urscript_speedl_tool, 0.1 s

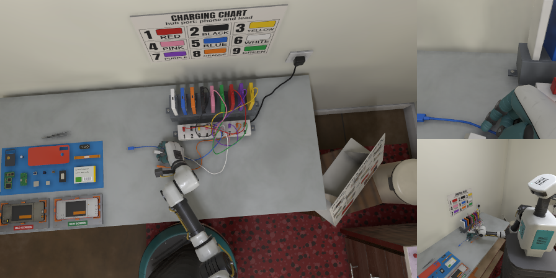R -208 1256 163, -61 78 8, 9 -4 100, 10, tips 16 29 124, 15 64 125, 6 43 74, -10 40 66, -22 39 60. Base. Camera 2091, -1 99 17, 100 1 0

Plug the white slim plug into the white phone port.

speedl(in_tool([0.002, 0.000, 0.007, 0.00, 0.00, 0.00]), a=5)
rq_move(228)
set_thumb([0.000, 0.000, 0.000])
set_index([0.000, 0.000, 0.000])
set_middle([0.000, 0.000, 0.000])
set_ring([0.000, 0.000, 0.000])
set_little([0.000, 0.000, 0.000])
set_base([0.000, 0.000, 0.00])
